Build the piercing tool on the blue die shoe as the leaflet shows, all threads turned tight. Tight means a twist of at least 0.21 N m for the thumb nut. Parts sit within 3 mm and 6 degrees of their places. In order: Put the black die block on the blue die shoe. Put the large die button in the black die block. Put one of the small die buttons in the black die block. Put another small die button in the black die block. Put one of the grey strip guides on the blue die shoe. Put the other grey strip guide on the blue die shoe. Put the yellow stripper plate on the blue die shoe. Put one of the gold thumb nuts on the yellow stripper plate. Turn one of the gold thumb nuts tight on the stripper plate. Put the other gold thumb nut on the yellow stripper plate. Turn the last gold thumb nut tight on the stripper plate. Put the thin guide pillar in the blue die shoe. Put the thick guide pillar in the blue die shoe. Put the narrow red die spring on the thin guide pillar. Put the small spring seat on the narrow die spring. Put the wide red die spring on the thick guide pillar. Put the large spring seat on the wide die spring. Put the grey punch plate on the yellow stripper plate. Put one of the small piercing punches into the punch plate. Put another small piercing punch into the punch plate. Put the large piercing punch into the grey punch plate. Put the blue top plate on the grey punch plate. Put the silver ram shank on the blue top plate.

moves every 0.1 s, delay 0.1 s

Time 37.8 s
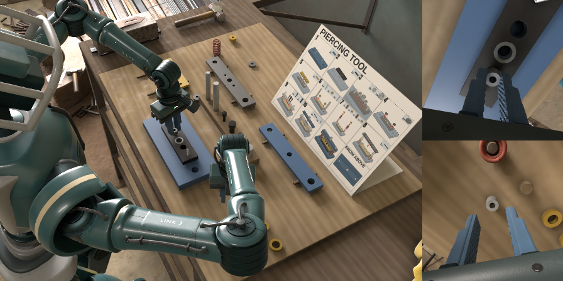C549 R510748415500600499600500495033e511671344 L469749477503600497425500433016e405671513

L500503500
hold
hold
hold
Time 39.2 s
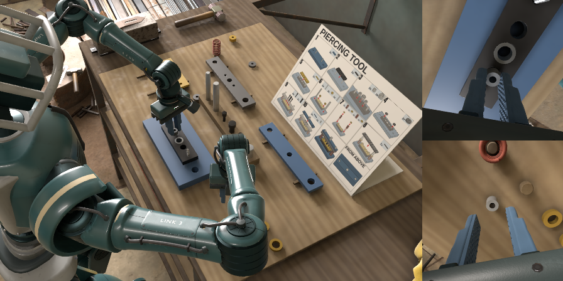C549 R511748415500600499600500495033e511671344 L469749476503600497425500433016e405671513

L497503499
L497503501
hold
L497503502
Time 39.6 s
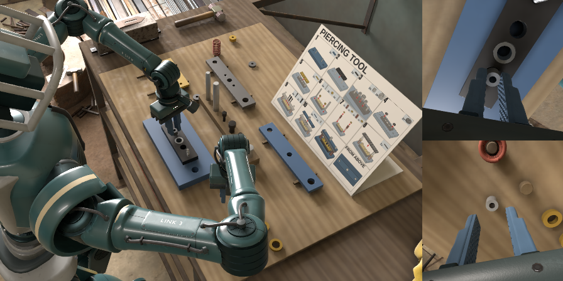C549 R511748415500600499600500495033e511671344 L469749476503600497425500433016e405671513

L497503502
L498503502
L499503502
L500504502
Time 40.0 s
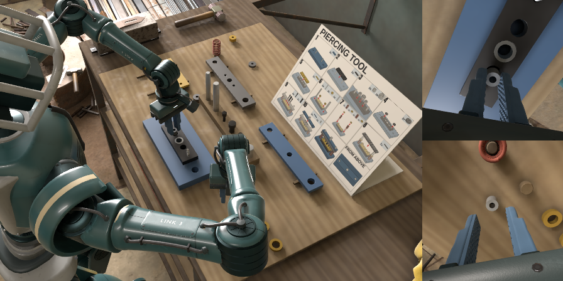C549 R511748415500600499600500495033e511671344 L469749477503600496425500433016e405671513

L501503502
hold
L502503502
L503503500
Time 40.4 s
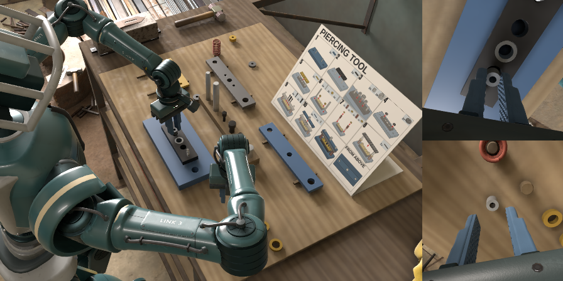C549 R510748415500600499600500495033e511671344 L469749477502600496425499433016e405671513

L503503499
hold
L502502499
hold
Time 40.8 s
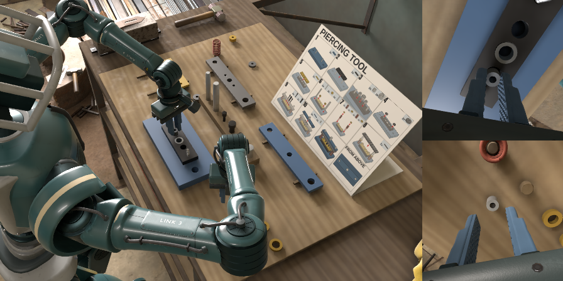C549 R510748415500600499600500495033e511671344 L469749477502600497425499433016e406671513

L500502500
hold
L500503500
hold
L500503499
L500503497
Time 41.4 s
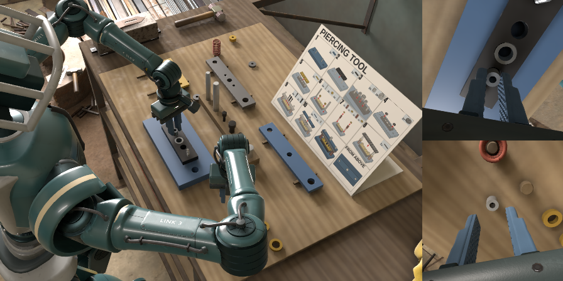C549 R510748415500600499600500495033e511671344 L469749477503600497425500433016e405671513

hold
L498503498
hold
L498501499
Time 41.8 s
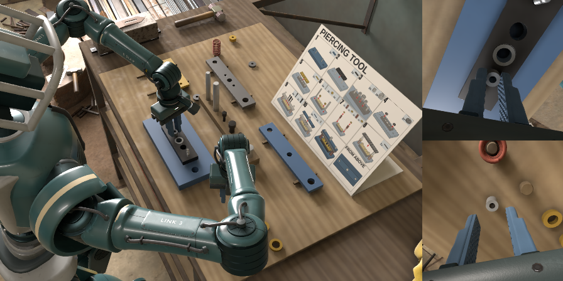C549 R511748415500600499600500495033e511671344 L469750476503600497425500433016e406672513

L499501500
L500502500
L500503500500500500500
L500503500500500499500
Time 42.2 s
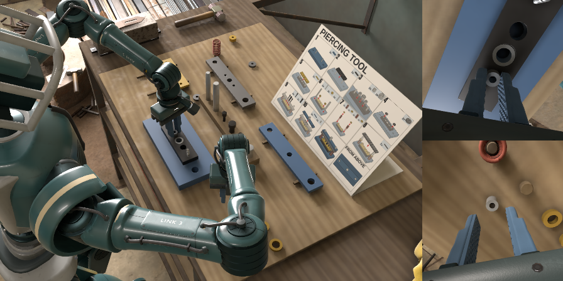C549 R511748415500600499600500495033e511671344 L469751476503600497425500433016e406672513

L500502500
L500502500
L500503500
L500504500
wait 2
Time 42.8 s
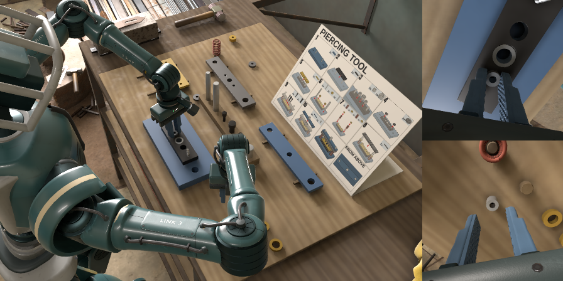C549 R510748415500600499600500495033e511671344 L469751476503600497425500433016e405672513

hold
L500503500499501500500
hold
hold
L500500500
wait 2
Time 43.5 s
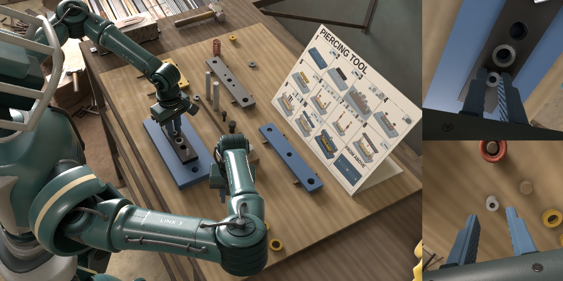C549 R511748415500600499600500495033e511671344 L469751476503600496425500434016e405673513

hold
hold
R500505500
R500510500
R500515500
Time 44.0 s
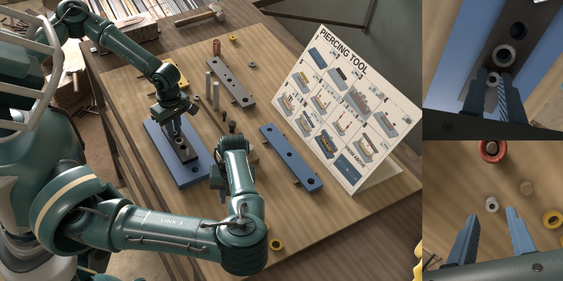C549 R511751415500600499600500495033e512672345 L469751476503600496425500434016e405673513

R500518500501500501500
R500517500
R500513499
R500509500
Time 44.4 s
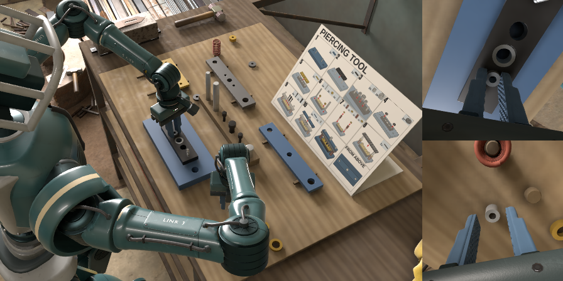C549 R510757415499600500600501495033e512674346 L469751476503600496425500434016e405673513

hold
R500502500
R500501500500500500467 L500500500500500500510
L500500500500500500509
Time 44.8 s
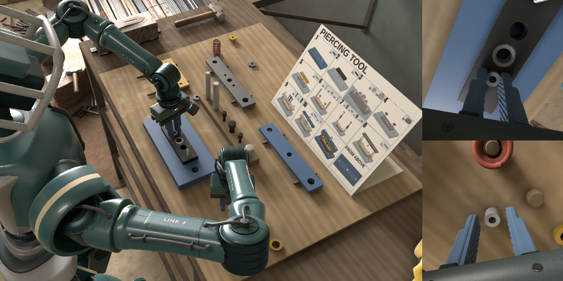C549 R511759415499600500600501495024e512675346 L469751476503600496425500434023e405673513

hold
hold
hold
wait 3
R500495500 L500495501498499498517
